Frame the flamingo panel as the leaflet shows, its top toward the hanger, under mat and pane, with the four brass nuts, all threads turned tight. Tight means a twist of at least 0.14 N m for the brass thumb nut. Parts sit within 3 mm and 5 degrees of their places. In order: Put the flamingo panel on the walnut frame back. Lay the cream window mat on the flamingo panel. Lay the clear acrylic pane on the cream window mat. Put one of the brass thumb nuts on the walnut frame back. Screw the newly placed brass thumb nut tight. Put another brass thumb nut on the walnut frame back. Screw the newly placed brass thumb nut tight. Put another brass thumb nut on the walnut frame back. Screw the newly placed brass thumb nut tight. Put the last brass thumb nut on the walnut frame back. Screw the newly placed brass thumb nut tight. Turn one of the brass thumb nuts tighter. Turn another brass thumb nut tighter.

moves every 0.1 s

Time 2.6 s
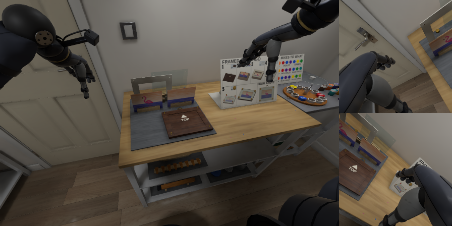C542 R568542350500600500472500596096t515488623i521606624m504606625r487607622l472604602e625544288 L426559353500600500528500404096t515512623i521394624m504394625r487393622l472396602e385547275

Rt500501500i500499500m500499500r500499500
R500499500t500509501i500491501m500491500r500491500l500493504
R500497500t500512501i500487501m500488500r500488500l500491505
R500496500t500515501i500487501m500488500r500488500l501491504
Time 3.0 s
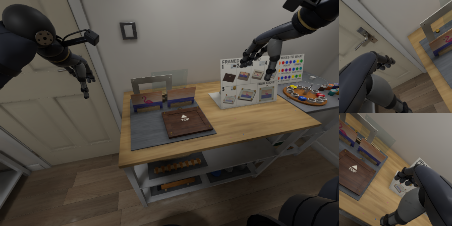C542 R569541350500600500472500596082t515498624i521594625m504596625r488596622l472597606e625543288 L426559353500600500528500404096t515512623i521394624m504394625r487393622l472396602e385547275

Rt500513500i500488500m500488500r500488500l501490504
Rt500512500i500489500m500488500r500488500l500492502
Rt500513500i500490500m500488500r500488500l500487501
Rt500512500i500489500m500488500r500488500l500488500
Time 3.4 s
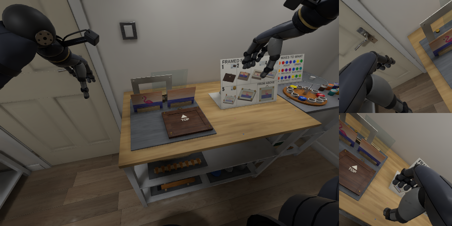C542 R569541350500600500472500596051t515514625i521580626m504581625r488581622l473582609e625543289 L426559353500600500528500404096t515512623i521394624m504394625r487393622l472396602e385547275

Rt500510500i500488500m500488500r500488500l500488500
R500497499t500509500i500488500m500488500r500488500l500489500 L500497500
R500493499t500508500i500494500m500495500r500495500l500495500e500493500 L500493500e500493500
R500489500t500503500i500496500m500495500r500496500l500496500e500488499 L500488499e499488500
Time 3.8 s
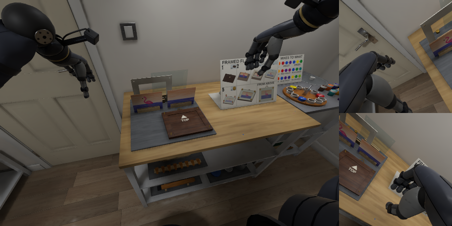C542 R569541350500600500472500596028t515525625i521568626m504569625r488569622l472571609e625544289 L426559353500600500528500404096t515512623i521394624m504394625r487393622l472396602e386548275

R500485500t500499500m500499500r500498500e501484499 L500484499e499484499
R500481499t500504499i500495499m500497499l500498500e500481500 L500481499e500481500
R500477500t500501500i500499500m500499500e500478501 L500478500e500478500
R500474500t500505499i500498499m500498500e499476502 L500475500e501476501
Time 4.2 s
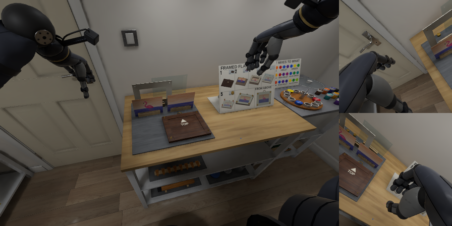C542 R569540350500600500472500596024t515527624i521565625m504567625r488567622l472569609e625544289 L426558353500600500528500404096t515512623i521394624m504394625r487393622l472396602e385548275

R499473500t500500501i500502500m500500501e498475502 L500472500e501475501
R499476500e499478501 L500475500e501477500
R500482500e500482500 L500482500e500482500
R500482500m500500499e501482499 L500483500e500483500
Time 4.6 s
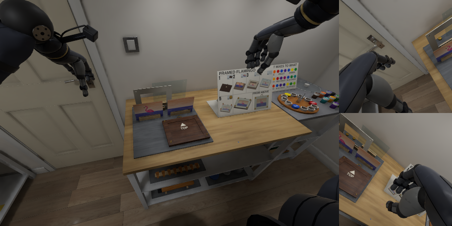C542 R568539350500600500472500596024t515527625i521566625m504567626r488567622l472569609e624543289 L426557353500600500528500404096t515512623i521394624m504394625r487393622l472396602e386547276

R500482500t500500499e501481499 L500482500e500482500
R500480500e500480500 L499479500e500480500
R500480499e500481500 L500480499e500480500
R500480499e500481500 L500481499e500481500
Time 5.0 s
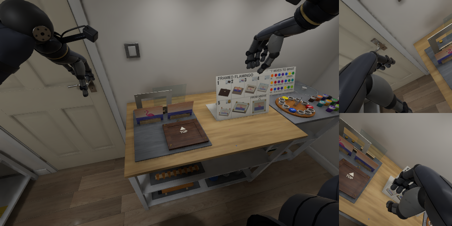C542 R568539350500600500472500596024t515527624i521566625m504566625r488567622l472569609e624543289 L426557353500600500528500404096t515512623i521394624m504394625r487393622l472396602e386547276

R500481500e500481500 L500481500e500481500
R500481500e500481500 L500481500e500480500
R500481500e500481500 L500481500e500481500
R500481500e500481500 L500481500e500481500
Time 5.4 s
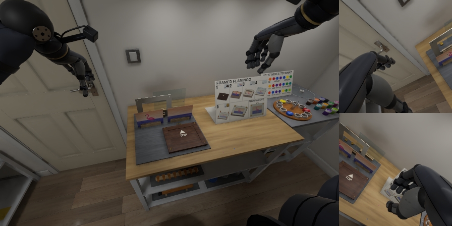C542 R568539350500600500472500596024t515527624i521566625m504566625r488567622l472569609e624543289 L426557353500600500528500404096t515512623i521394624m504394625r487393622l472396602e386547276

R500481500e500481500 L500481500e500481500
R500481500e500481500 L500481500e500481500
R500481500e500481500 L500481500e500481500
R500481500e500481500 L500481500e500481500
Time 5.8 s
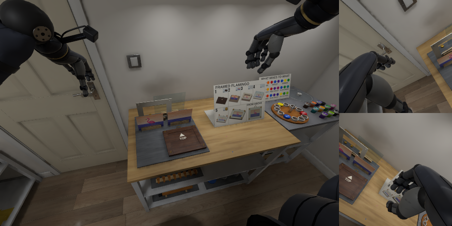C542 R568539350500600500472500596024t515527624i521566625m504566625r488567622l472569609e624543289 L426557353500600500528500404096t515512623i521394624m504394625r487393622l472396602e386547276

R500482499e500481500 L500481499e499481500
R500479499e500479500 L500479499e500479500
R500478500e500479500 L499478500e500479500
R500479500e500479500 L499479500e500480500
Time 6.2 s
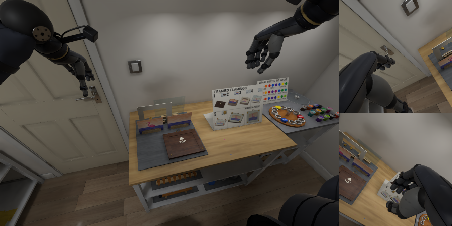C542 R568539350500600500472500596024t515527624i521566625m504566625r488567622l472569609e624543289 L426557353500600500528500404096t515512623i521394624m504394625r487393622l472396602e386547276

R500479500e500479500 L500479500e500479500
R500479500e500479500 L500480500e500479500
R500479500e500479500 L500479500e500479500
R500479499e500479500 L500478500e500479500
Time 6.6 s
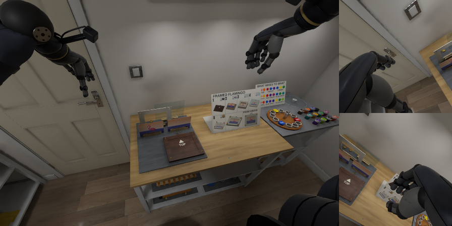C542 R569539350500600500472500596024t515527624i521566625m504566625r488567622l472569609e624544289 L426557353500600500528500404096t515512623i521394624m504394625r487393622l472396602e386547276

R500478499e500479500 L500478499e500478500
R500481500e501480499 L500481499e499480499
R500484500e502481497 L500485500e498482499
R500489500e502485497 L500489500e499486499
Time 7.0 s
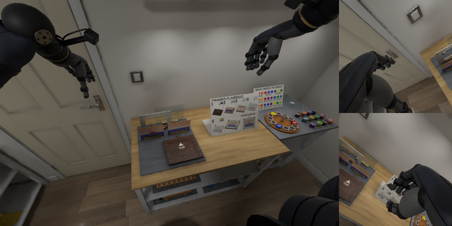C542 R569541350500600500472500596024t515527624i521566625m504566625r488567622l472569609e625544289 L426559353500600500528500404096t515512623i521394624m504394625r487393622l472396602e385548276

R499494500 L500494500
hold
R500498500
hold
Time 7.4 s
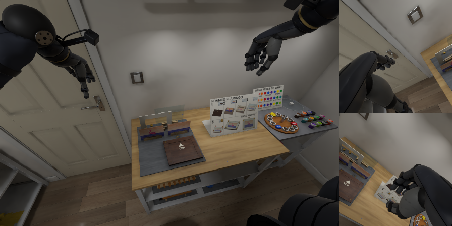C542 R569541350500600500472500596024t515527624i521566625m504566625r488567622l472569609e625543288 L426559353500600500528500404096t515512623i521394624m504394625r487393622l472396602e385547275

hold
hold
B503500506
B509500520
R498500502 L498500501 B517501538
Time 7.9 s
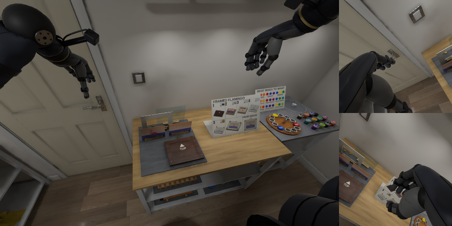C542 R568540350500600500472500596024t515527624i521566625m504566625r488567622l472569609e624543290 L426558354500600500528500404096t515512623i521394624m504394625r487393622l472396602e384547277

B524501552
R493501506 L493503504 B529501559
B529501560
B525501554
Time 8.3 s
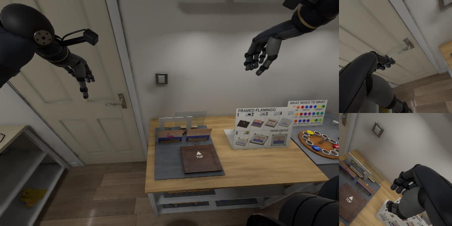C542 R568541350500600500472500596024t515527624i521566625m504566625r488567622l472569609e625543288 L426559353500600500528500404096t515512623i521394624m504394625r487393622l472396602e385547274

B518501540
L504496494 B510500521
R505498493
R506499495 L506497497
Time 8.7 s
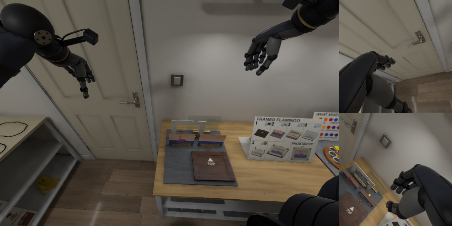C542 R568541350500600500472500596024t515527624i521566625m504566625r488567622l472569609e626543289 L426559353500600500528500404096t515512623i521394624m504394625r487393622l472396602e386547275

hold
hold
hold
hold
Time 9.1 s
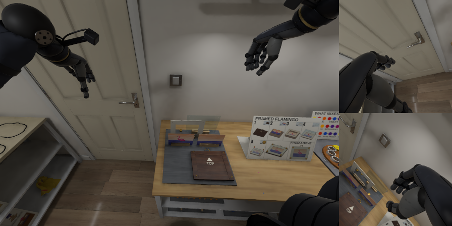C542 R568541350500600500472500596024t515527624i521566625m504566625r488567622l472569609e625543288 L426559353500600500528500404096t515512623i521394624m504394625r487393622l472396602e385547275

R499499499
hold
hold
hold
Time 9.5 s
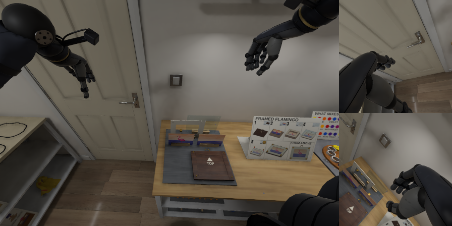C542 R568541350500600500472500596024t515527624i521566625m504566625r488567622l472569609e625543289 L426559353500600500528500404096t515512623i521394624m504394625r487393622l472396602e385547276

R499500501
R497500503501500499500
R495499506502500498500
R493499511502499498500
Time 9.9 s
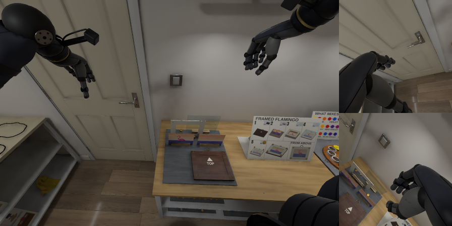C542 R568540351501600501472499596024t515527624i521566625m504566625r488567622l472569609e624542289 L426559353500600500528500404096t515512623i521394624m504394625r487393622l472396602e386547275

R491499516503499497500e492497513
R488500520505499496500e489498517
R484501524506499496500e487501520
R479503527506498496500e484502523
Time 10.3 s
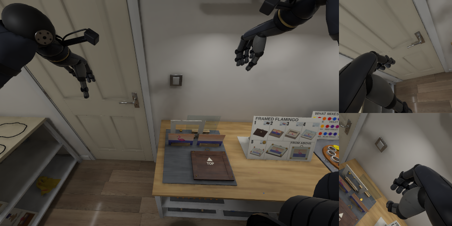C542 R563540360506600508470495595024t515527624i521566625m504566625r488567622l472569609e620542296 L426559353500600500528500404096t515512623i521394624m504394625r487393622l472396602e385547276

R475505529507498496500e482505525
R472507531507497496500e479507527
R468510533507496497500e475510529
R465514534507496498500e473516529
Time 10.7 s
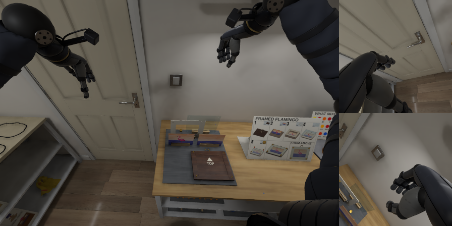C542 R551543374511598517465488593024t515527624i521566625m504566625r488567622l472569609e610545308 L426559353500600500528500404096t515512623i521394624m504394625r487393622l472396602e385547276

R463520534507497499500e470524529
R462525533507497500500e469531527
R462530531506497501500e467536523
R463536529505498503500e466542519
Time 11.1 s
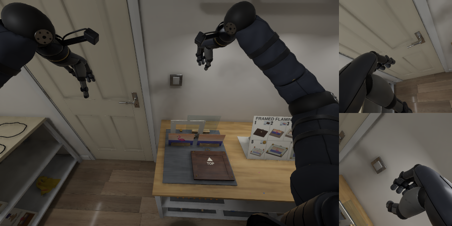C542 R535553388511596527461479590024t515527624i521566625m504566625r488567622l472569609e597557320 L426558353500600500528500404096t515512623i521394624m504394625r487393622l472396602e386547275

R466542526503499504500e465547514
R470548523502501504500e467550507
R474554520501502504500e465552502
R478558515499503504500e467554495
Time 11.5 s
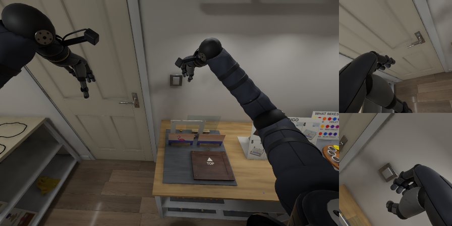C542 R521574399505596529463475589024t515527624i521566625m504566625r488567622l472569609e582578324 L426559353500600500528500404096t515512623i521394624m504394625r487393622l472396602e385547275

R483563510497505504500e468553489
R488567506496506503500e470552483
R493571502495509504500e472550477
R498573498494511504500e476545473
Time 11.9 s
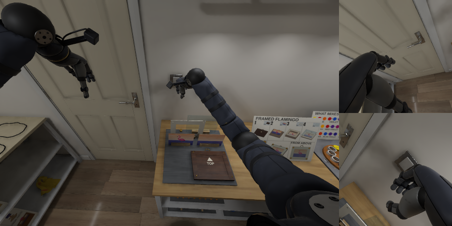C542 R515603402501598522473479594024t515527624i521566625m504566625r488567622l472569609e569601317 L426559353500600500528500404096t515512623i521394624m504394625r487393622l472396602e386547275

R502573494493512504500e479540471
R505571489492512503500e481536471
R506567485492511502500e482531471
R506560483493510501500e485526472
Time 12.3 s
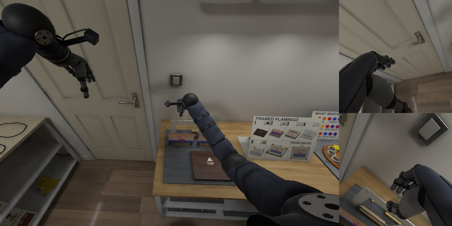C542 R517634397499599510490490599024t515527624i521566625m504566625r488567622l472569609e560617304 L426559353500600500528500404096t515512623i521394624m504394625r487393622l472396602e385547275

R506552482494508500500e487521475
R507544483495507499500e490517478
R506534485496505499500e492512483
R504525489496504500500e494508488
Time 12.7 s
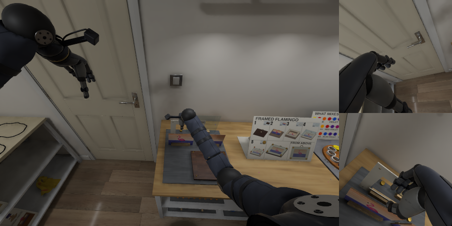C542 R520654390500600502501498600024t515527624i521566625m504566625r488567622l472569609e556624295 L426559353500600500528500404096t515512623i521394624m504394625r487393622l472396602e386547276

R503515493e496505493
R501506497499501500500e499502497
hold
hold
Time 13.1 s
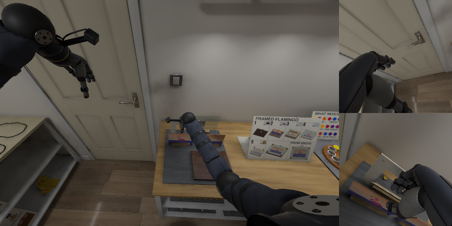C542 R520658388500600500503500600024t515527624i521566625m504566625r488567622l472569609e555625293 L426559353500600500528500404096t515512623i521394624m504394625r487393622l472396602e386547275

hold
R500510500t500501500r500499500l500499500e506500500
R500520500t500505499i500497499m500499500e510499501
R500524500t500502500i500499500m500500501e507500499
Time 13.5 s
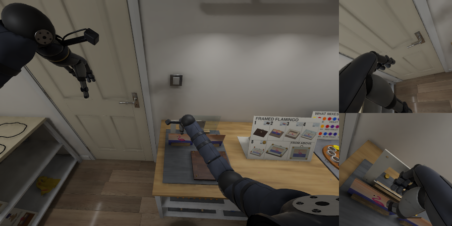C542 R520663388500600500503500600021t515530624i521565625m504566625r488566622l472568609e557625293 L426559353500600500528500404096t515512623i521394624m504394625r487393622l472396602e386547276

R501522500t501506499i500497500m500499500
R500519499t500498501i500502501m500501500
R499515499i500501500m500499500
R499509500i500501500
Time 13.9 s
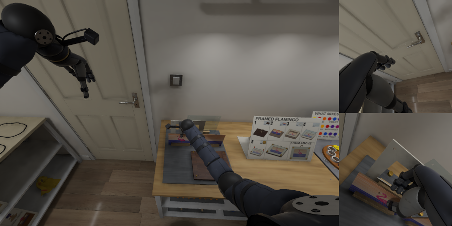C542 R520671388500600500503500600022t515529624i521565625m504566625r488566622l472568609e557626292 L426559353500600500528500404096t515512623i521394624m504394625r487393622l472396602e386547276

hold
R501500500
hold
hold
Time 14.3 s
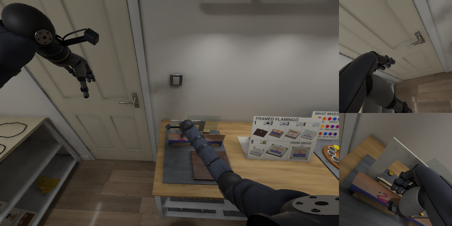C542 R520671388500600500503500600022t515528625i521565625m504565625r488566622l472568609e557626292 L426559353500600500528500404096t515512623i521394624m504394625r487393622l472396602e385547275

hold
Rt500505500i500496500m500495500r500495500l500495500
hold
Rt500505500i500495500m500495500r500495500l500495500
Rt500505500i500495500m500495500r500495500l500495500
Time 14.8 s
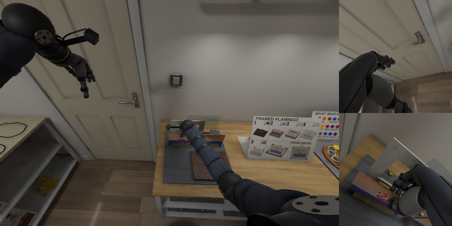C542 R520671388500600500503500600011t515534625i521560625m504560626r488561622l472563609e557626292 L426559353500600500528500404096t515512623i521394624m504394625r487393622l472396602e386547275

Rt500505500i500495500m500495500r500495500l500495500
Rt500505500i500495500m500494500r500494500l500495500
Rt500505500i500495500m500494500r500494500l500495500
Rt500505500i500495500m500497500r500495500l501495500
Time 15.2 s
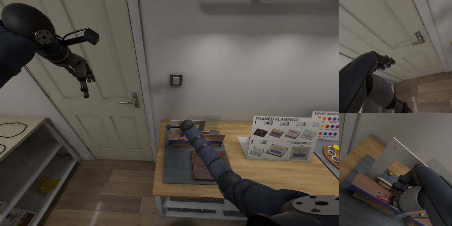C542 R520671388500600500503500600002t515538625i521555626m504554626r487554622l472556609e557626292 L426559353500600500528500404096t515512623i521394624m504394625r487393622l472396602e386547276

Rt500506498i500498499m500498499r500494500l501494500
Rt502518493i499493497m500495497r500497499
Rt503529486i499488494m500492496r501495498
Rt504532484i499486493m501492495r501493497
Ri499485493m501490495r501493497l500498499
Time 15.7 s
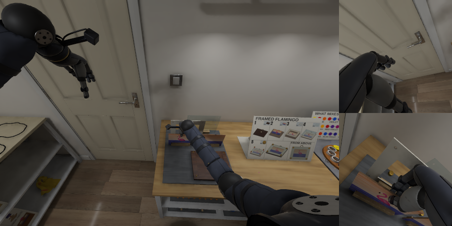C542 R520671388500600500503500600000t515540624i521553625m504553625r487553623l473552609e557626292 L426559353500600500528500404096t515512623i521394624m504394625r487393622l472396602e386547275

hold
hold
R500489500
R501479498
R505473492
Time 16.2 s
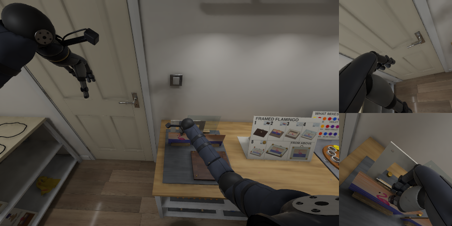C542 R520667388500600500502500600000t515540624i520553625m503553626r487553623l472550609e557626292 L426559353500600500528500404096t515512623i521394624m504394625r487393622l472396602e386547275

R512475483499501500500
R521483472496501500500
R527493464493500500500t502530485i499482492m501492496
R531499463490500500500
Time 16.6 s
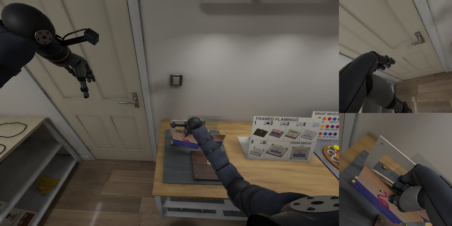C542 R529660377500600495503505600000t516541624i520555625m504552625r487549621l473550609e565628285 L426559353500600500528500404096t515512623i521394624m504394625r487393622l472396602e386547276

R534501464488500500500
R536502467485499500500
R537504469482499501500
R539506472481500501500
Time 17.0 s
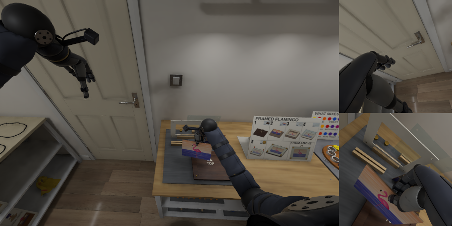C542 R544661361499597475502525597000t516541624i519555625m504552625r488548621l473550609e576628279 L426559353500600500528500404096t515512623i521394624m504394625r487393622l472396602e386547276

R540508474481500500500
R542509478484500500500t501529485i501481491r500499500
R541510483487500500500
R532508489492500500500
